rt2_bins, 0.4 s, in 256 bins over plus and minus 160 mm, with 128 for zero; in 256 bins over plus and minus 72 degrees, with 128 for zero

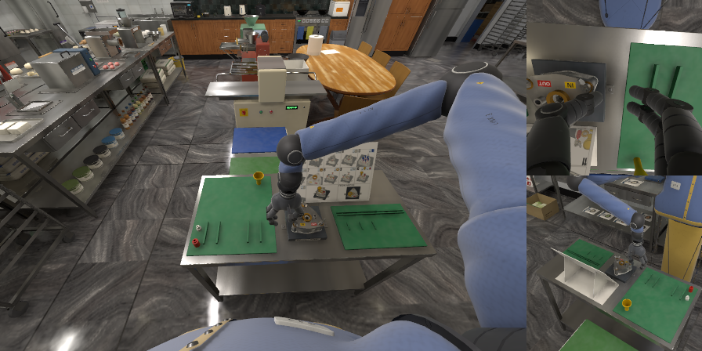R 537 -104 104, 0 0 -100, 0 100 0, 42, tips 0 -31 176, 15 34 178, -15 33 178. Base. Camera 137 -7 806, 68 -2 -73, -3 -100 0

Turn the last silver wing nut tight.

0 129 106 127 128 128 128 179 128 126 128 128 128 128 128 128 128 128 128 128
